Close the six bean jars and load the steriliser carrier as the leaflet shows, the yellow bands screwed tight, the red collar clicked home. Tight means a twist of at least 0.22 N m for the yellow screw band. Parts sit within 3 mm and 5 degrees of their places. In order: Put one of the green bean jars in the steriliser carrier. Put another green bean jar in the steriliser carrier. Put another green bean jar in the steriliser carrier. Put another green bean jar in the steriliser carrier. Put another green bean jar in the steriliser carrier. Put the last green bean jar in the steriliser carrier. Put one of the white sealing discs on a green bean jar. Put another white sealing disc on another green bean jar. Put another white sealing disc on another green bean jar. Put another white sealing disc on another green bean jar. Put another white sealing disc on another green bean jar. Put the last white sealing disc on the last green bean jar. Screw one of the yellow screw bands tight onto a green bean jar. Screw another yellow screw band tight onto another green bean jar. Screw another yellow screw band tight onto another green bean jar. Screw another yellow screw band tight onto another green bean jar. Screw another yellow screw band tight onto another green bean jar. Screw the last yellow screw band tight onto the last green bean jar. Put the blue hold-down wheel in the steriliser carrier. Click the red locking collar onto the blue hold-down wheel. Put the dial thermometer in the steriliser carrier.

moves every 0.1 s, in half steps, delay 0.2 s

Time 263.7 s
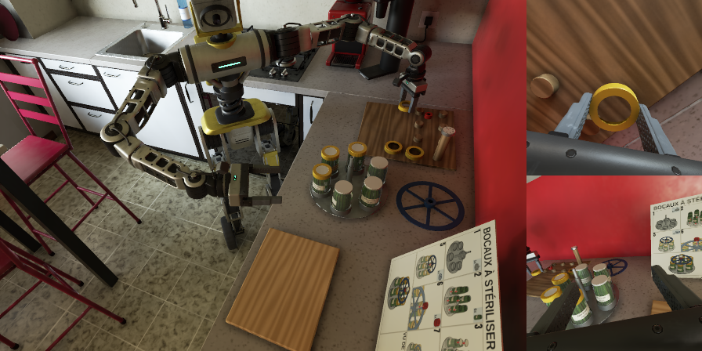C546 R496654387599510500500500400095e382637426 L623695514501600500465500594058e572634565

L437468414499422502500e514494476
L436470412500420500500
L437470414500420500500
L437472414499420502500
L438470413499420502500
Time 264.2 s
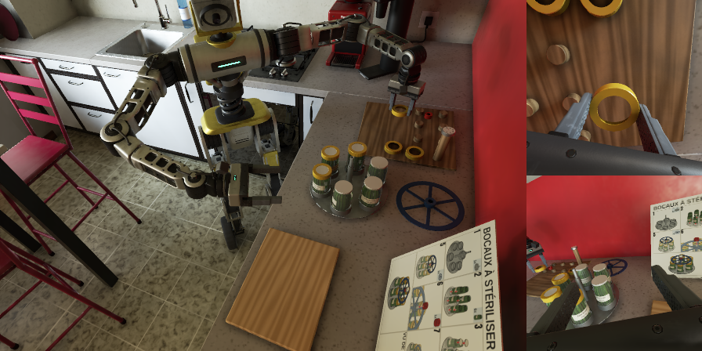C546 R496654387599510500500500400095e382637426 L609688494501600500416501555058e576631558

L436470414499420502500
L436470414499420502500
L437470414500420500500
L438470413500420500500
L438472413498420499500
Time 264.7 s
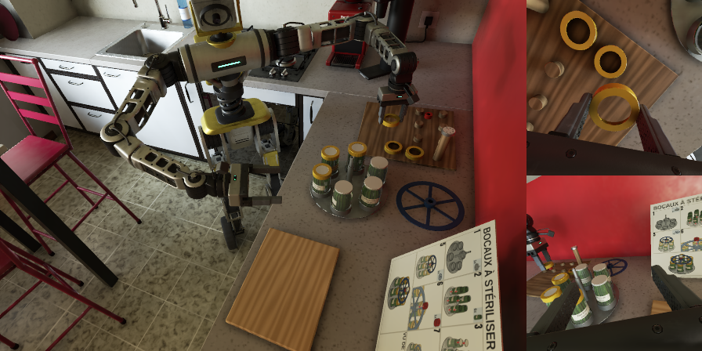C546 R496654387599510500500500400095e382637426 L590679468501600501402501478058e582624542

L438470413497420501500
L437470414499420502500e498462415
L437470414500418500500e491458410
L438470413498418499500e485464410
L436472414498420499500e477466411
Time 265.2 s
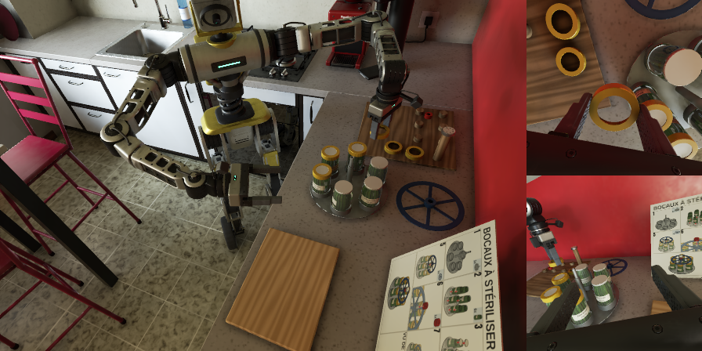C546 R496654387599510500500500400095e382637426 L574671445501600501442501418058e582615519

L437474414499420502500
L437476414499420502500
L438486413498420499500
L439498415498422499500
L441510420498426499500e449490419
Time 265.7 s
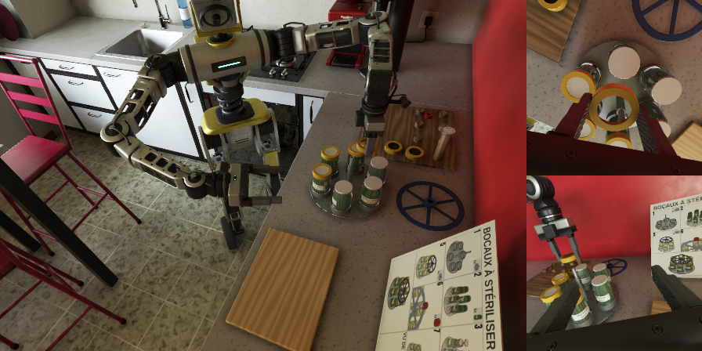C546 R496654387599510500500500400095e382637426 L559666424500600500505500400058e574608494

L447522427500434500500e447498427
L461538446498452499500e461512446
L477552467498468499500e477520467
L491538485
L497514497499496502500
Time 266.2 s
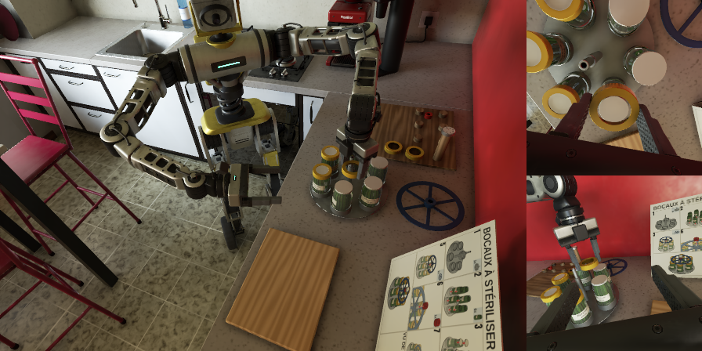C546 R496654387599510500500500400095e382637426 L547673408501600500553500415058e563609477

hold
L501500503500500500500
L502500501
L499502497
L485512490
L471522480
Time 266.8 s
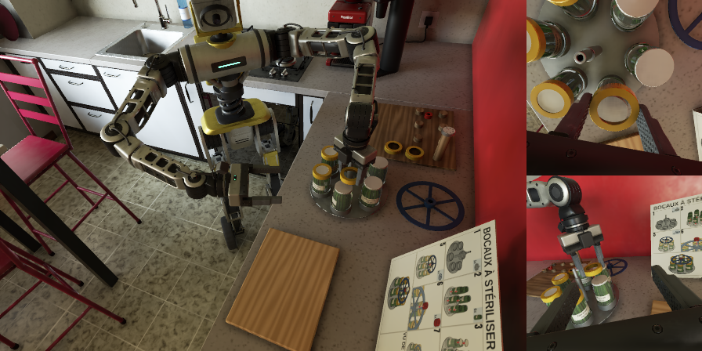C546 R496654387599510500500500400095e382637426 L546675407500600500555500417058e562610477

L475526481
L485526490
L495528496
L498524499
L500516500
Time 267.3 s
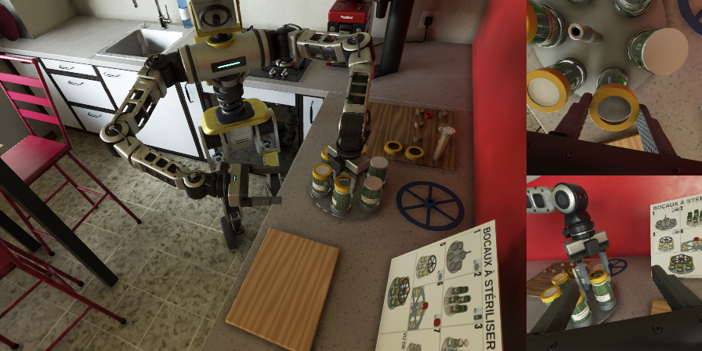C546 R496654387599510500500500400095e382637426 L542681404500600500555500417058e559613472

hold
hold
hold
L502510501500546500500
L502510501500592500500e502506501
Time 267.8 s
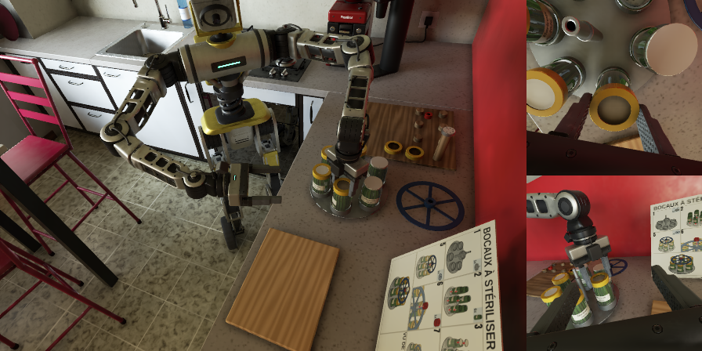C546 R496654387599510500500500400095e382637426 L541683404500600500552500415058e559614472

L502512501500612500500e501506498
L502512501501614498500e501510498
L502512501500614500500e503514499
L502512501500614500500e504512501
L502512501500614500500e504512501
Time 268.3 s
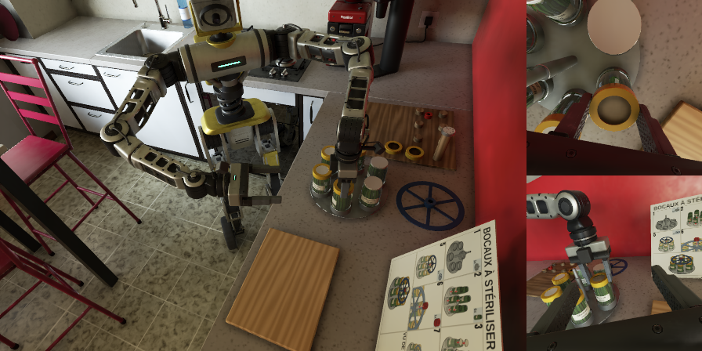C546 R496654387599510500500500400095e382637426 L541683404500600500466500406058e559616472

L503512499500614500500e502510501
L503512499500614500500e502510501
L500512500500614500500e502508501
L502512501500614500500e502506501
L502512501500614500500
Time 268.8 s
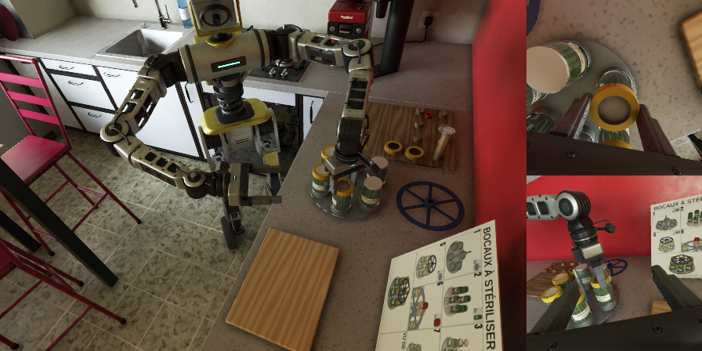C546 R496654387599510500500500400095e382637426 L541683404500600500400500491058e560617472

L500512500500614500500
L500512500500614500500
L500512500500614500500e502508501
L502512501500614500500e501504498
L502512501500616500500e501506498
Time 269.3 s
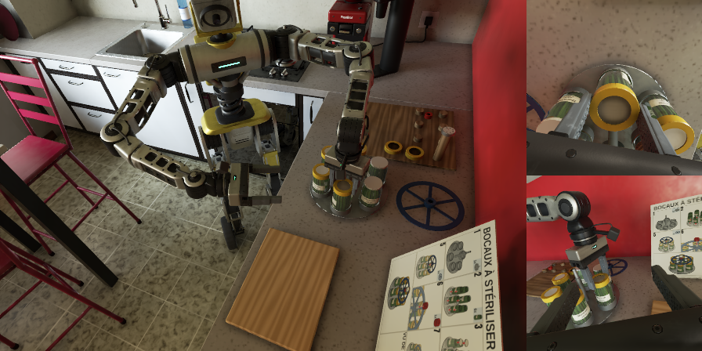C546 R496654387599510500500500400095e382637426 L541683404500600500433500574058e560619473

L500512500500616500500e502508501
L500512500500614500500e502508501
L500512500500614500500e502510501
L502512501500614500500e502508501
L502512501500614500500
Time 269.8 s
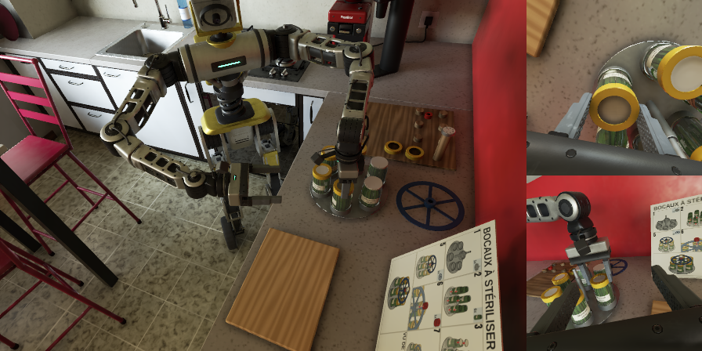C546 R496654387599510500500500400095e382637426 L541684404500600500540500592058e560620473

L502512501500614500500
L502512501500614500500
L502512501500614500500e502506501
L502512501500606500500e502504501
L502512501500568500500e500500500
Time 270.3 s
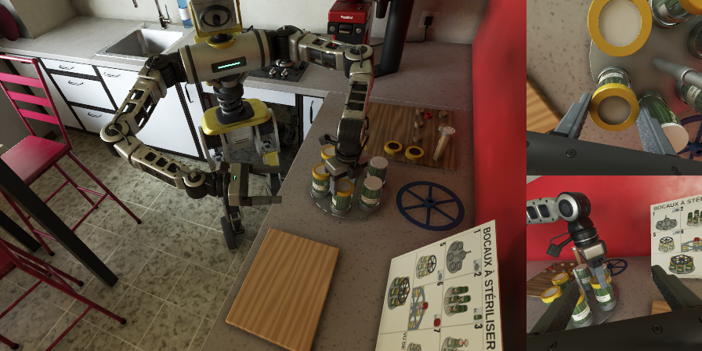C546 R495654387599510500500500400095e382637426 L541684404500600500597500524058e560621473

L502512501500528500500e500502500
Le502508501
hold
hold
L502486501
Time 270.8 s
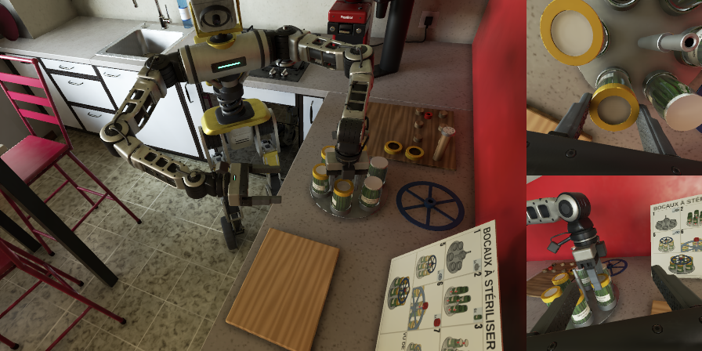C546 R496654387599510500500500400095e382637426 L541684404500600500600500493058e560621473

L502458501500492500500
L501424498500454500500
L500408500501414498500e493450501
L498402499500394500500
L500406500500390500500
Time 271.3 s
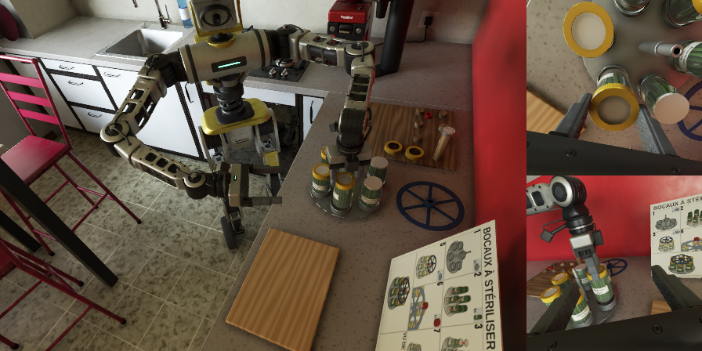C546 R496654387599510500500500400095e382637426 L542671404500600500597500525058e560615473

L500422500500390500500
L500442500500390500500e490470498
L498468499500390500500e493476501
L500488500500388500500e496484500
L500498500500388500500e497490501
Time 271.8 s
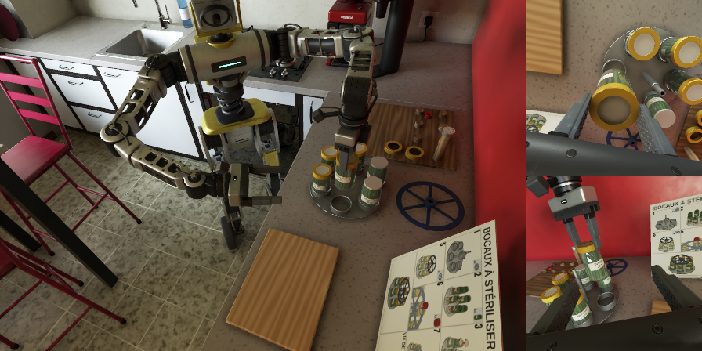C546 R496654387599510500500500400095e382637426 L542654404500600500530500595058e558606474

L500498500500390500500
L499498502500390500500
R503502503 L499498502500390500500e498492499
R526514517500496500500 L500498500500390500500
R552528532500492500500 L500498500500390500500
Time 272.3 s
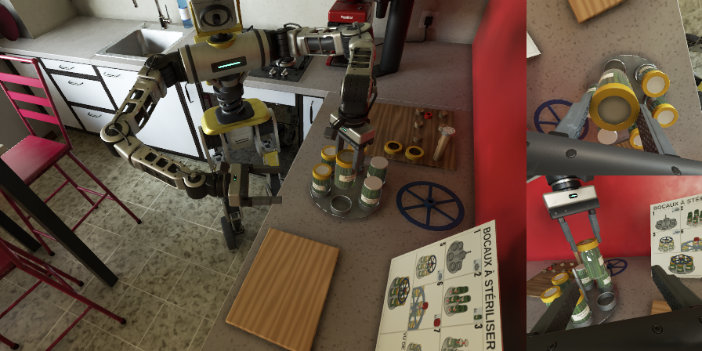C546 R496654387599510500500500400095e382637426 L542654404500600500428500569058e558605474

R573540542500490500500 L500498500500388500500e496490500
R582546548500490500500 L500498500500388500500
R584544549500492500500 L500496500500390500500
R585538545500492500500 L499498502500390500500e497490501
R584526532 L500498500500388500500
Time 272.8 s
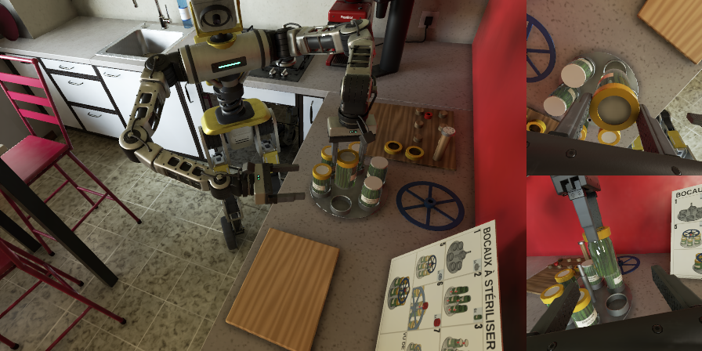C546 R516665399599510509509500400095e397645426 L542654404500600500403500475058e557603474

R582512520500498500500 L500498500500388500500e496488500
R579504512 L500498500500390500500
R580500511 L500496500500390500500
R574500508 L499498502500388500500e497488503
R563500508 L499498502498396499500
